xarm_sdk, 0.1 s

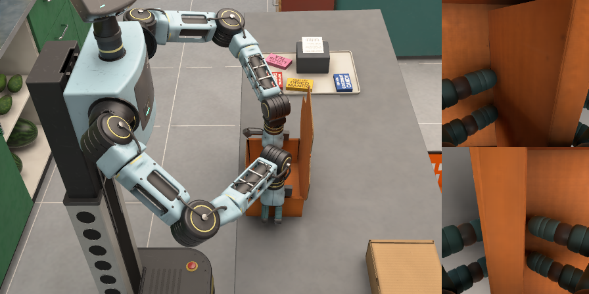R 441 -119 860, -5 -3 -100, 3 100 -3, 19, tips 19 -18 109, 19 17 109, -19 17 109, -19 -18 109. L 447 109 866, -6 5 -100, 2 100 5, 30, tips 19 24 110, 19 -22 109, -19 -23 109, -19 24 110. Base. Camera 405 -1112 2070, -7 73 -68, 100 4 -5
right.set_servo_cartesian([441.1, -119.2, 859.6, -178.0, -2.9, 178.3])
right.set_gripper_position(145)
right.move_thumb(18.6, -17.9, 109.3)
right.move_index(18.6, 17.4, 108.6)
right.move_middle(-18.6, 17.5, 108.6)
right.move_ring(-18.6, -17.6, 108.8)
left.set_servo_cartesian([447.0, 108.6, 866.4, 177.0, -3.5, 179.0])
left.set_gripper_position(230)
left.move_thumb(18.6, 24.5, 110.1)
left.move_index(18.6, -21.9, 108.8)
left.move_middle(-18.6, -22.9, 109.4)
left.move_ring(-18.6, 24.2, 109.6)
base.move(0.0, 0.0, 0.0)

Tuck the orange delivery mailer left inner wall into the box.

right.set_servo_cartesian([439.9, -119.5, 850.0, -176.7, -4.0, 178.5])
right.set_gripper_position(147)
right.move_thumb(18.6, -18.0, 109.3)
right.move_index(18.6, 17.0, 108.0)
right.move_middle(-18.6, 17.8, 108.7)
right.move_ring(-18.6, -17.7, 108.6)
left.set_servo_cartesian([446.1, 110.8, 862.9, 177.0, -4.1, 178.9])
left.set_gripper_position(117)
left.move_thumb(18.6, 17.5, 106.1)
left.move_index(18.6, -12.9, 103.8)
left.move_middle(-18.6, -13.9, 105.4)
left.move_ring(-18.6, 13.2, 104.6)
